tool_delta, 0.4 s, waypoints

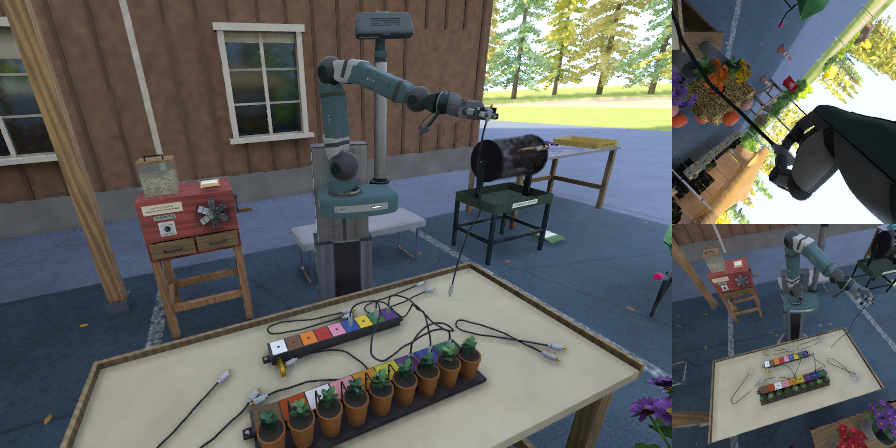R 413 68 919, 26 7 -96, 95 15 27, 2, tips 17 34 106, 19 56 108, 6 46 62. Base. Camera 712, -2 37 93, 100 5 0

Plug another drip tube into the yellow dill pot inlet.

R561500503502507508498t502519490i505479481m500500499 B500500500
